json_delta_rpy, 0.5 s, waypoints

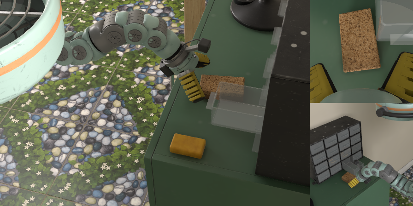R 281 -458 831, 9 -61 -79, -99 -14 -1, 87. Camera -560 -654 1672, 64 25 -73, 31 -95 -6

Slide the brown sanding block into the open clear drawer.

{"arm": {"position": {"x": -0.4, "y": 0.2, "z": 0.1}, "rotation": {"roll": -0.1, "pitch": 0.0, "yaw": 0.0}, "grip": 0.50}}
